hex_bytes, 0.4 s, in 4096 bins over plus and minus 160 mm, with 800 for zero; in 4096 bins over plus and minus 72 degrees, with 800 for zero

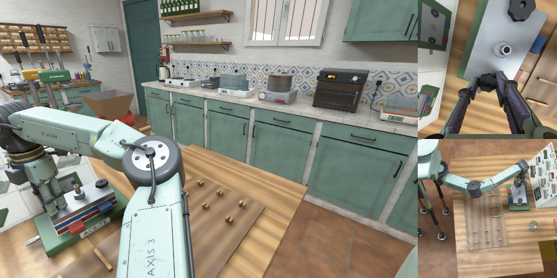R -429 386 409, 0 100 1, 94 1 -35, 36. Base. Camera 1367, 0 43 90, 100 0 0

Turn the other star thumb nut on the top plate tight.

8008008007FD803A4EC90800800800
